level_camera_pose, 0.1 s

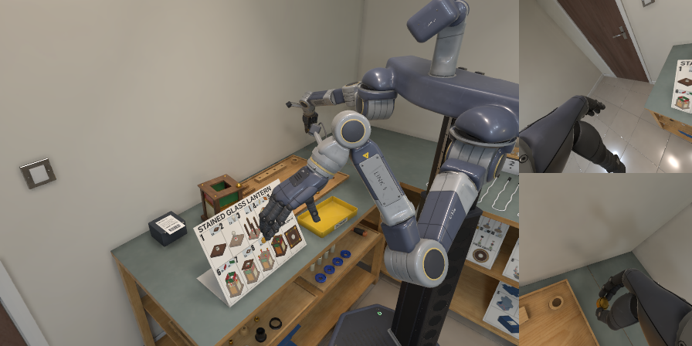R 232 731 1750, 0 100 0, 26 0 97, 19, tips 15 31 124, 23 64 126, 6 66 125, -10 43 56, -22 42 51. L 47 458 582, 0 100 0, 97 0 26, 96, tips 15 12 123, 21 -106 124, 4 -106 125, -13 -107 122, -28 -104 102. Base. Camera 963, -2 49 87, 100 4 0
R558683688500600500526500597019t500500500i500500500m500500500r500500500l500500500 L512615395500600500597500526096t500500500i500500500m500500500r500500500l500500500 B500500500

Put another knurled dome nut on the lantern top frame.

R558683688500600500526500597004t500506498i499496499m500496499l501500500 L512614396 B503502499
